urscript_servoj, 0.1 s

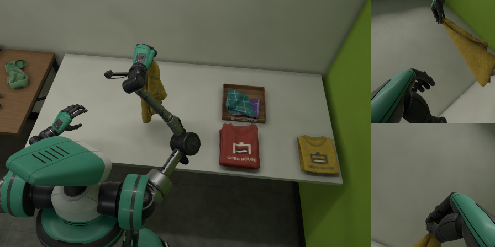R joints 93 30 -36 106 23 -91 40, 591 -152 1344, 71 -3 -70, 70 -4 71, 0, tips 14 39 124, 21 49 125, 3 50 127, -13 47 121, -27 49 109. L joints -9 48 6 141 49 -18 2, 467 147 1025, 69 -45 -56, -47 32 -83, 70, tips 15 -4 124, 21 -89 126, 4 -89 125, -13 -89 122, -27 -91 108. Torso joints 229. Base. Camera -360 -400 2262, 57 4 -82, 11 -99 2
servoj([1.6317, 0.5232, -0.6275, 1.8445, 0.4100, -1.5886, 0.6936]) # right
rq_move(255) # right
set_thumb([0.014, 0.039, 0.124]) # right
set_index([0.021, 0.049, 0.125]) # right
set_middle([0.003, 0.050, 0.127]) # right
set_ring([-0.013, 0.047, 0.121]) # right
set_little([-0.027, 0.049, 0.109]) # right
servoj([-0.1630, 0.8353, 0.0986, 2.4534, 0.8495, -0.3089, 0.0364]) # left
rq_move(69) # left
set_thumb([0.015, -0.004, 0.124]) # left
set_index([0.021, -0.089, 0.126]) # left
set_middle([0.004, -0.089, 0.125]) # left
set_ring([-0.013, -0.089, 0.122]) # left
set_little([-0.027, -0.091, 0.108]) # left
set_torso([0.229])
set_base([0.000, 0.000, 0.0000])

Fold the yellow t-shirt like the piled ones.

servoj([1.6813, 0.4808, -0.6904, 1.8042, 0.3151, -1.6844, 0.7426]) # right
set_thumb([0.021, 0.077, 0.102]) # right
set_index([0.018, 0.026, 0.113]) # right
set_middle([0.005, 0.035, 0.118]) # right
set_ring([-0.013, 0.048, 0.121]) # right
set_little([-0.027, 0.050, 0.109]) # right
set_little([-0.028, -0.091, 0.108]) # left
